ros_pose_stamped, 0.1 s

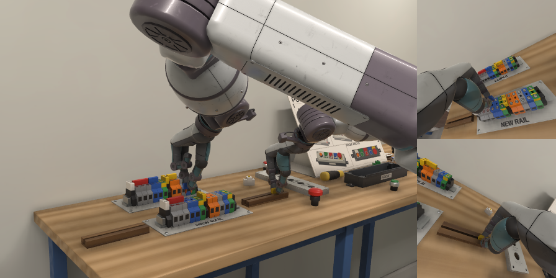R 810 52 39, 8 0 -100, 100 -6 8, 0, tips 22 43 153, 26 66 155, 9 56 79. L 763 364 106, 8 3 -100, -94 -33 -8, 0, tips 21 -46 153, 24 -69 155, 9 -55 79. Camera -262 860 451, 86 -46 -20, -47 -88 2
right_pose: {position: {x: 0.8095, y: 0.0523, z: 0.0388}, orientation: {x: 0.726, y: 0.687, z: 0.028, w: 0.029}}
right_gripper: {position: 0.0000}
right_thumb: {thumb_x: 0.0220, thumb_y: 0.0433, thumb_z: 0.1529}
right_index: {index_x: 0.0260, index_y: 0.0664, index_z: 0.1553}
right_middle: {middle_x: 0.0090, middle_y: 0.0557, middle_z: 0.0788}
left_pose: {position: {x: 0.7627, y: 0.3643, z: 0.1061}, orientation: {x: -0.815, y: 0.578, z: -0.024, w: 0.033}}
left_gripper: {position: 0.0000}
left_thumb: {thumb_x: 0.0210, thumb_y: -0.0457, thumb_z: 0.1531}
left_index: {index_x: 0.0245, index_y: -0.0689, index_z: 0.1548}
left_middle: {middle_x: 0.0088, middle_y: -0.0549, middle_z: 0.0791}

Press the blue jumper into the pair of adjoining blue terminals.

right_pose: {position: {x: 0.8092, y: 0.0535, z: 0.0389}, orientation: {x: 0.726, y: 0.687, z: 0.028, w: 0.030}}
right_thumb: {thumb_x: 0.0255, thumb_y: 0.0603, thumb_z: 0.1477}
right_index: {index_x: 0.0280, index_y: 0.0489, index_z: 0.1481}
right_middle: {middle_x: 0.0090, middle_y: 0.0558, middle_z: 0.0789}
left_pose: {position: {x: 0.7625, y: 0.3642, z: 0.0977}, orientation: {x: -0.815, y: 0.579, z: -0.027, w: 0.031}}
left_thumb: {thumb_x: 0.0233, thumb_y: -0.0633, thumb_z: 0.1474}
left_index: {index_x: 0.0274, index_y: -0.0518, index_z: 0.1483}
left_middle: {middle_x: 0.0088, middle_y: -0.0553, middle_z: 0.0788}
